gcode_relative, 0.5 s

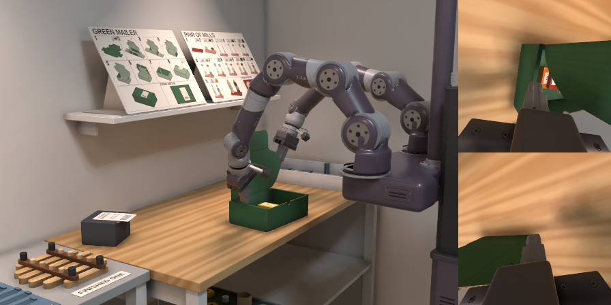R 619 -204 148, 18 38 -91, -1 -92 -39, 0. L 508 129 102, 21 -46 -86, -1 -88 47, 0. Base. Camera -600 1533 574, 63 -75 -18, -77 -64 0

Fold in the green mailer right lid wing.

T1 G91 G1 X-0.3 Y33.8 Z1.0 A0.2 B-0.1 C0.1 S0.0
T2 G91 G1 X-0.2 Y0.9 Z-0.5
